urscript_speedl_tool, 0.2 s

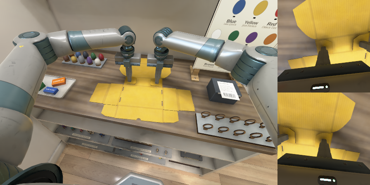R 108 498 533, 0 100 0, 99 0 -11, 0. L -55 498 550, 0 100 0, 99 0 -11, 0. Base. Head 13 48. Camera 519, 0 75 66, 100 0 0

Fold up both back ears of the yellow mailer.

speedl(in_tool([0.001, 0.001, -0.009, 0.00, 0.00, 0.00]), a=5) # right
rq_move(255) # right
speedl(in_tool([-0.002, 0.001, -0.008, 0.00, 0.00, 0.00]), a=5) # left
rq_move(255) # left
set_base([0.000, 0.000, 0.00])
set_head([0.00, 0.00])
